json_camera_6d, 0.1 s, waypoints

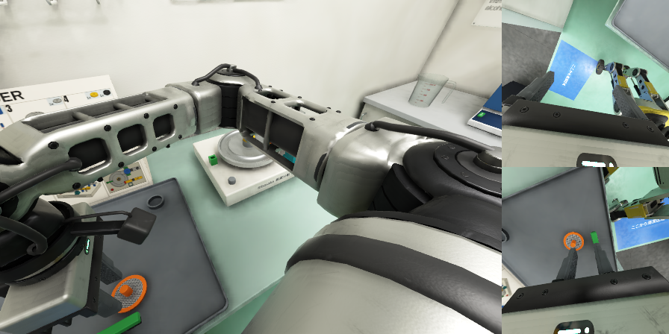R -191 169 267, 0 75 67, 44 60 -67, 32. L -428 357 -64, 0 74 67, 68 -49 55, 110. Base. Head -47 42. Camera 421, 0 -74 -67
{"right": {"position": [-0.191, 0.169, 0.267], "rotation": [0.900, -0.294, 0.323, 0.436, 0.598, -0.672], "gripper": 0.032}, "left": {"position": [-0.428, 0.357, -0.064], "rotation": [-0.733, -0.455, 0.506, 0.680, -0.488, 0.547], "gripper": 0.110}, "base": [0.000, 0.000, 0.000], "head": [-0.823, 0.732]}

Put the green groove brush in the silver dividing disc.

{"right": {"position": [-0.208, 0.207, 0.254], "rotation": [0.876, -0.325, 0.357, 0.483, 0.582, -0.654], "gripper": 0.032}, "left": {"position": [-0.428, 0.357, -0.063], "rotation": [-0.732, -0.455, 0.508, 0.682, -0.490, 0.543], "gripper": 0.110}, "base": [0.000, 0.000, 0.000], "head": [-0.820, 0.731]}
